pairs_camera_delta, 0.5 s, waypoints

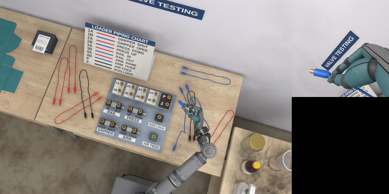R 170 41 1441, -85 -53 -4, 50 -82 27, 0, tips 16 31 105, 15 44 106, 5 38 52. Base. Camera 1957, 2 -29 -96

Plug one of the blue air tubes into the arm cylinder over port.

position x=-106 y=-67 z=+99 rotation rx=-21.2 ry=+31.8 rz=+0.1 thumb thumb_x=-2 thumb_y=+12 thumb_z=-4 index index_x=+1 index_y=-11 index_z=-4 middle middle_x=+0 middle_y=+0 middle_z=+0
